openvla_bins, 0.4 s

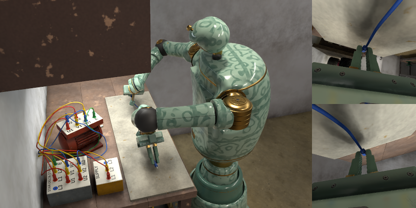R -143 -57 1815, -20 21 96, -97 5 -22, 12. L -5 248 1357, 23 96 -15, 93 -17 33, 12. Base. Camera 1020, 0 -83 -56

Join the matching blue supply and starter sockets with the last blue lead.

126 121 57 84 144 165 0 94 89 96 162 94 144 0 128 128 128
